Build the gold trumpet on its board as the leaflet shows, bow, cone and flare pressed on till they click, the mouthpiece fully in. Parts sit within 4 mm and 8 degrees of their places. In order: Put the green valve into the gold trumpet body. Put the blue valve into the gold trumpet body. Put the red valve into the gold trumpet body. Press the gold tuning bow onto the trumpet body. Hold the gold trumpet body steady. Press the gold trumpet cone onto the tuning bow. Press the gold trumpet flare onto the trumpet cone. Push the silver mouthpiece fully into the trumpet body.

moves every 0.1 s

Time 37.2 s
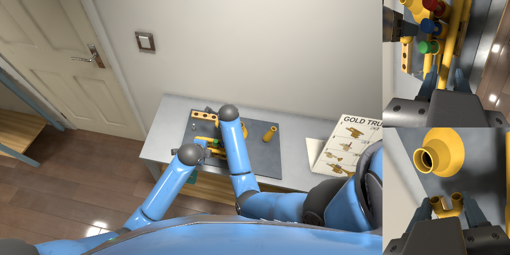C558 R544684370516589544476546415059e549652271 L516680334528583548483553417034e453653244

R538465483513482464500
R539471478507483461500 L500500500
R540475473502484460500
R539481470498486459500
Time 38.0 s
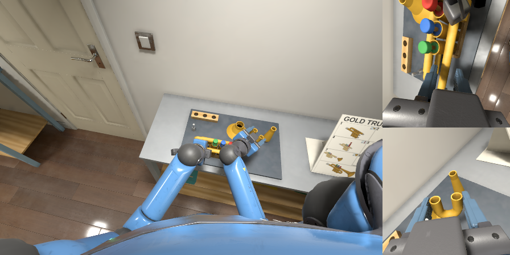C558 R574669347567542561560517422059e558652236 L515680333528584548483553417034e453653244

R523506470481490463500
R518510471480490464500
R512513472479489465500
R505516475478488467500
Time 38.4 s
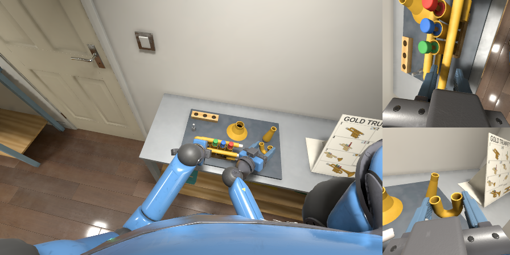C558 R582674333574519564564451441059e562648222 L515680333528584548483553417034e453653244

R499519479478486467500 L500500500
R490521485479484468500 L501502501
R482521490480482468500 L502505503
R476520496481481468500 L503509506
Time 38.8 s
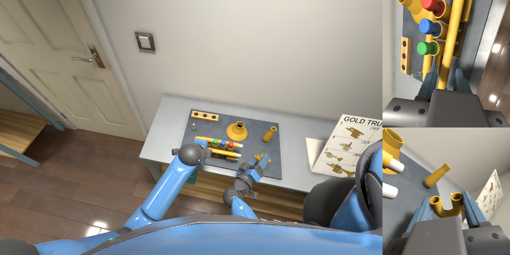C558 R577683327562506578538410477059e567644216 L516682334528583548483553417034e453653244

R472519501483480468500 L504512507
R469516504487481471500 L505513508
R469512505491485476500 L505513508501501500477
R477507505495491486500 L504510506
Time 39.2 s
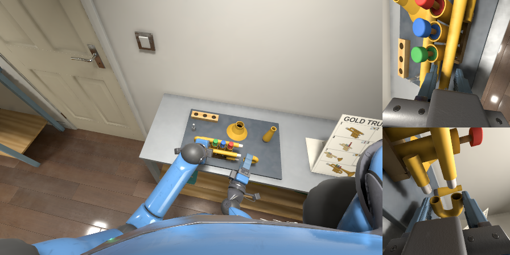C558 R564690329542500591502400499059e572644218 L518687338528583548482553417034e455652246

R487503503498497495500 L502506503
R494500501
L500501500
hold
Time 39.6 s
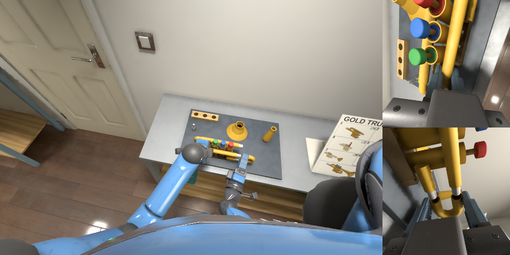C558 R561690329541500591500400500060e574645221 L519688338528583548483554417018e455652247

hold
L500500500
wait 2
R498499500
R495500499500501500500
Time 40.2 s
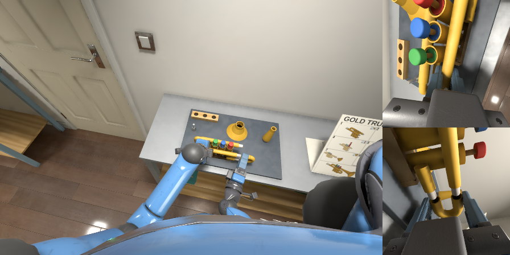C558 R561690329541500591500400500060e574645221 L519688338528583548483554417018e455652247

R493500500
R493500502
R492500502
R491499502
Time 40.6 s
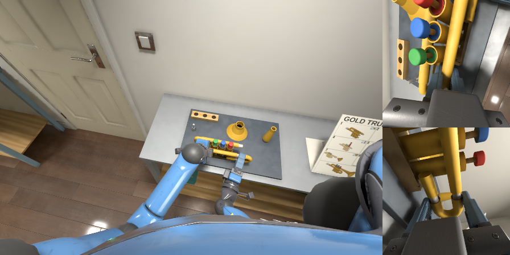C558 R557690329542500591500400500060e576646225 L518688338528583548483554417018e455652247

R491499502
R493500501
R494500501 L501500500500500500500
R495500501 L502500499
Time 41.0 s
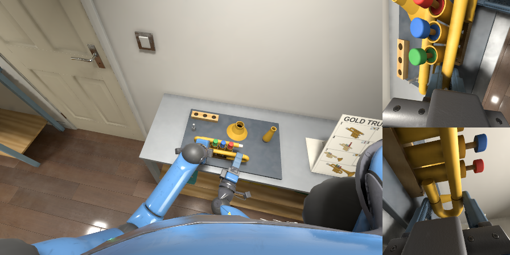C558 R555690330542500591500400500060e576647228 L519688338528583548483554417018e455652247

R495500502 L504500499
R494499502
L505500499
hold
hold
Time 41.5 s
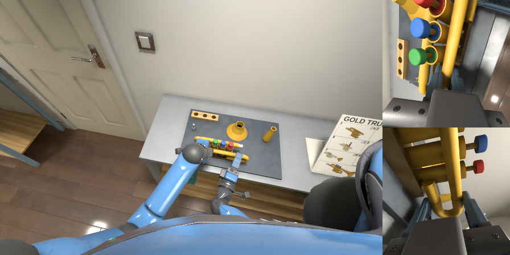C558 R555690330543500590500400500060e576647229 L519688338527583548483553417018e455652247

R496499501 L502500499
R499499501500498500511 L500500500
hold
hold
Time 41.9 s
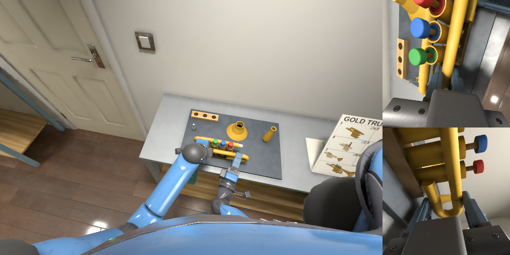C558 R554690330542499591499400500060e576647228 L518688338527583548483553417018e455652247

hold
hold
hold
hold
hold
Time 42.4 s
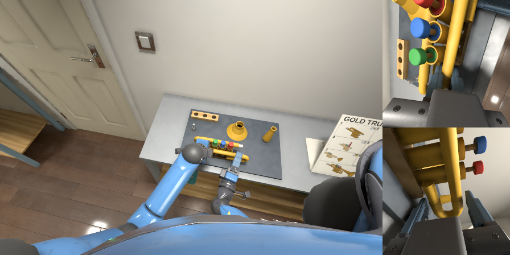C558 R554690330542500591500400500071e576647228 L519688338528583548483554417018e455652247

R498500495
R496498489500500501500
R494488483501502506500
R494478479501505512500
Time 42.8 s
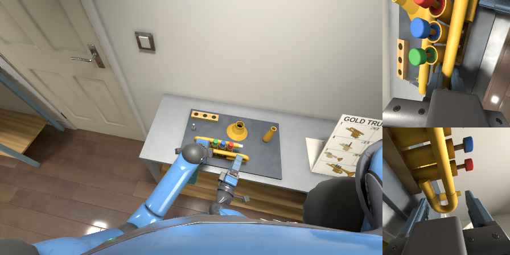C558 R552687324543502590506400499071e581646230 L519688338528583548483554417018e455652247

R500468484501507518500
R508460493502508522488
R516459503503509523500
R523462510503509523500
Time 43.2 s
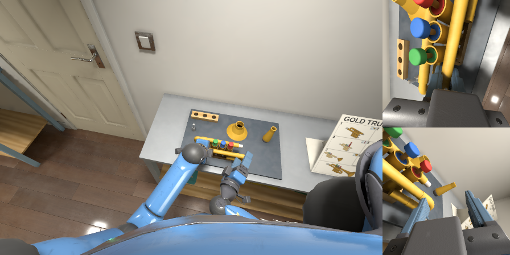C558 R557670323552516584538408494071e588642227 L518688338528583548483554417018e455652247

R527467516503509523500
R528472520503509523500
R530477523503509522500
R531480525503508522500 L500500500
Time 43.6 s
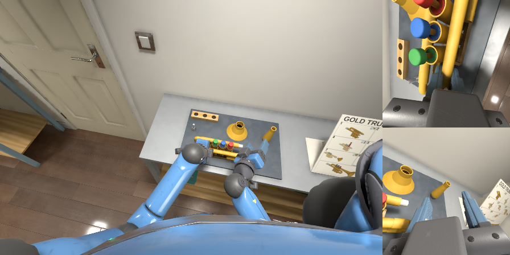C558 R570659332555532578566427484059e572642214 L519688338528583548483554417018e455652247

R532485528503508522500
R533489530503509523500
R534494532503509523500
R534500532503508523500
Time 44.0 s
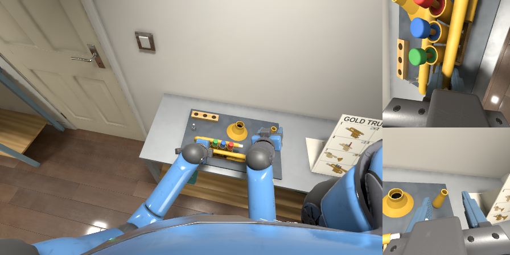C558 R585655346551547572584455471059e552649224 L519688338528583548483554417018e455652247

R532509531503508523500
R529517529503508523500
R523526524503508523500
R515532517502508521500
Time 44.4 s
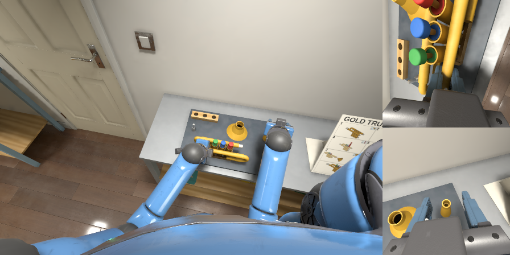C558 R596664357540560569590487458059e549653243 L518688338528583548483553417018e455652246

R508529510501506516500
R503520504501504510500
R500510501501502505500
hold
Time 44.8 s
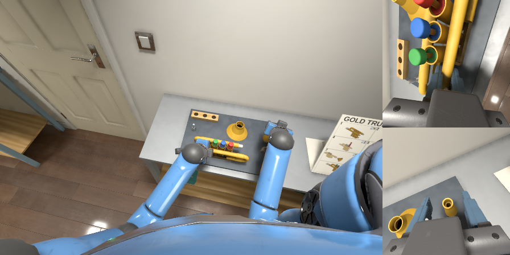C558 R597671360535564568589500454059e550653247 L518688338528583548483554417018e455652247

hold
R501506500
R501515502
R502526503
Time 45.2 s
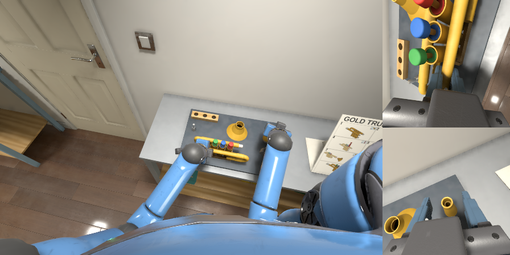C558 R598676360536564568589500454059e550653247 L519688338528583548483554417018e455652247

R502536504
R503542504
R503543504
R502537504
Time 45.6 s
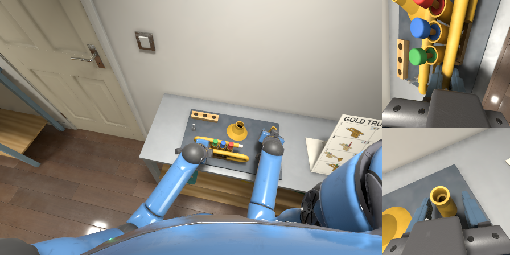C558 R599694362536564568589500454059e550653247 L518688338528583548483553417018e455652247

R501529503500500500460
R501518502500500500460
R500510501500500500460
R500504500500500500460
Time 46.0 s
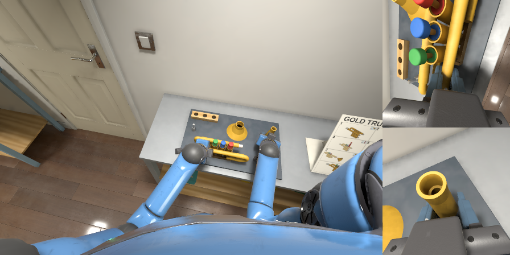C558 R599701363536564568589500454039e551653249 L518688338528583548483554417018e455652247

R500501500500500500460
R500501499500500500490
R500501499500500500490
R500501499499500500490
hold
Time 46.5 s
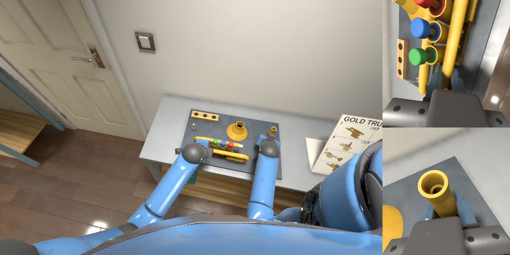C558 R600701363536564568589499454038e551653249 L519688338528583548483554417018e455652247

hold
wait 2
R500496500
R500490499498499500500
R499486497492493495500
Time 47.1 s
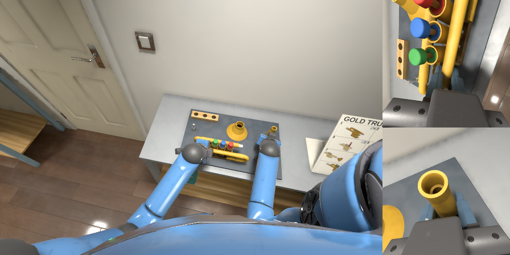C558 R599700363535565567589499454038e551653249 L518688338528583548483554417018e455652247

R498485494485487490500
R497488490481484488500
R496491487479482487500
R496494485478482487500
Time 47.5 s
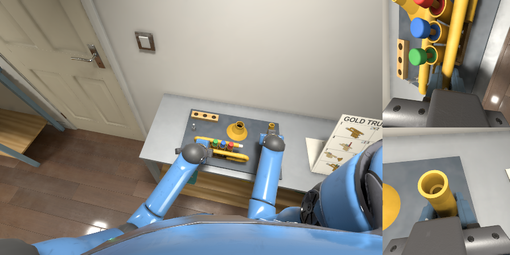C558 R598694359533576556594473480038e551653250 L519688338528583548483554417018e455652247

R496495484478482487500
R495496484478482487500
R495496484478482486500
R496496483478482486500
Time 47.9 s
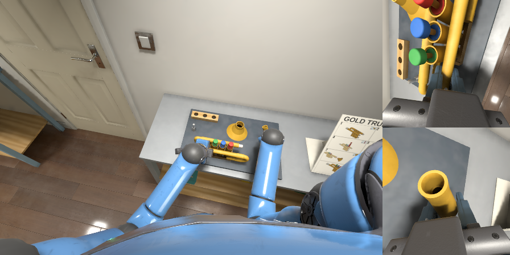C558 R596693351537584539587454519038e552653252 L518688338528583548483554417018e455652247

R496497483478481487500
R496497484478481487500
R496496484478482486500
R495496483478482486500
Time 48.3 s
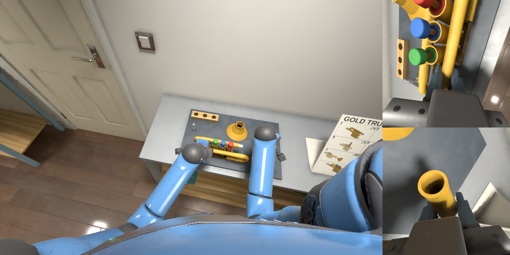C558 R594691344546586522565450558038e552653254 L518688338528583548483554417018e455652247

R495497484479482487500
R495497485478482487500
R493497486478482487500
R489497489480484488500
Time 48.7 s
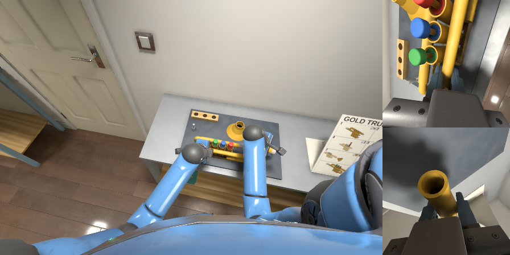C558 R592689337559580509535464587038e552653253 L518688338528583548483554417018e455652247

R487497493484486489500
R488498498490492494500
R491500500496497498500
hold
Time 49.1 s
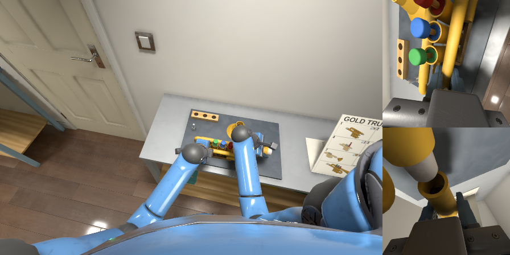C558 R587689335567574505519476595038e552653253 L519688338528583548483554417018e455652247

R499500500
hold
hold
R497500501
R494500502500500501500
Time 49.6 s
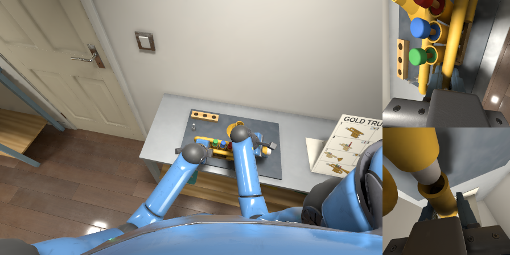C558 R586689335567574505519476595039e552653253 L518688338528583548483554417018e455652247

R493499503
R493499502
R492500501
R492500502
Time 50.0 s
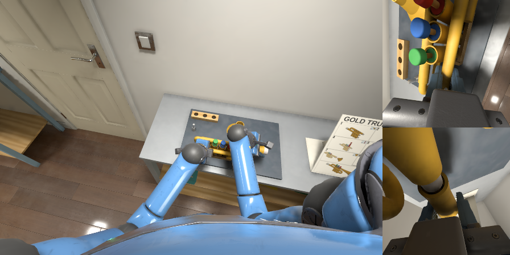C558 R583689336566575505520477595039e552653254 L518688338528583548483554417018e455652247

R491499502
R492500502
R493500502 L502500499
R494499501 L503500499
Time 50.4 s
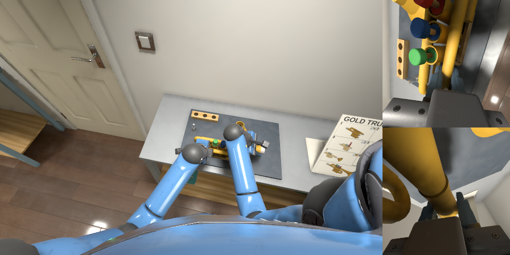C558 R580689337567574505520476595039e552653256 L518688338528583548483554417018e455652247

R492500501 L505500499
R490500502 L507500499
hold
hold
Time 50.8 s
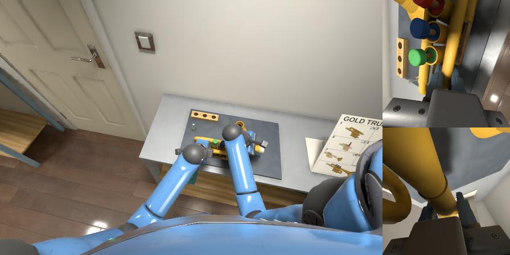C558 R579689338567574505520476595039e551653256 L518689338526583548483553417018e455652247

hold
R496499500 L504500500
R500499499500500501511 L501500501
R500499499
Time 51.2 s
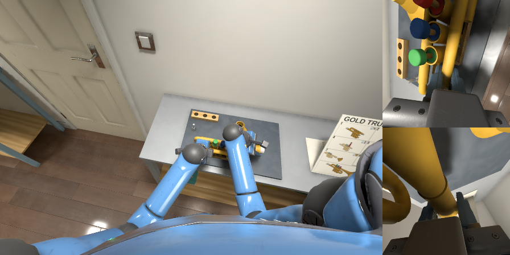C558 R579689337567574505520476595039e552653256 L518688338527583548483553417018e455652247

hold
R500500500
hold
hold
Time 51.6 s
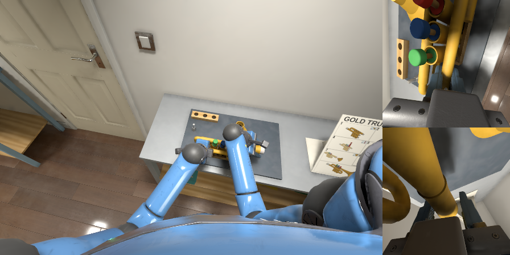C558 R579689337566575505520476595050e552653256 L518688338527583548482553417018e455652247

hold
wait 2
R497496500
R493492499
R487485499
